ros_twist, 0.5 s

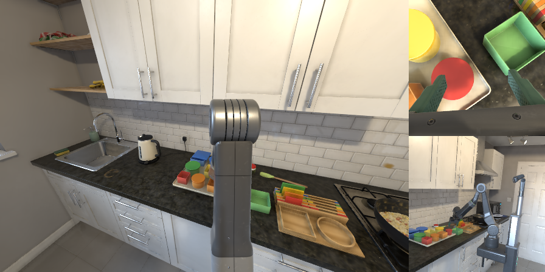R 542 -1 136, 39 -33 -86, -55 -83 7, 87. Base. Camera -80 25 691, 88 25 -40, 27 -96 0

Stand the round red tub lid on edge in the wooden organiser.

twist: {linear: {x: -0.008, y: 0.122, z: 0.007}, angular: {x: -0.20, y: -0.42, z: -0.44}}
gripper: {position: 0.087}
cmd_vel: {linear: {x: 0.000, y: 0.000}, angular: {z: 0.000}}
